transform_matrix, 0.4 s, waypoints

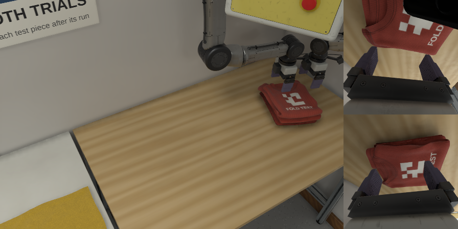R 361 -113 147, 0 0 -100, -76 -65 0, 94. L 275 -13 148, 0 0 -100, -76 -65 0, 94. Base. Camera -895 -147 998, 62 36 -70, 50 -87 0
right matrix: 0.655 -0.756 0.002 0.361 -0.756 -0.655 0.000 -0.113 0.001 -0.001 -1.000 0.147; gripper: 0.094
left matrix: 0.655 -0.756 0.004 0.275 -0.756 -0.655 -0.003 -0.013 0.005 -0.001 -1.000 0.148; gripper: 0.094
base: 0.000 0.000 0.000

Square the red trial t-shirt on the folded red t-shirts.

right matrix: 0.520 -0.854 0.002 0.346 -0.854 -0.520 0.000 -0.128 0.001 -0.002 -1.000 0.165
left matrix: 0.648 -0.761 0.003 0.268 -0.761 -0.648 -0.003 -0.006 0.005 -0.001 -1.000 0.162
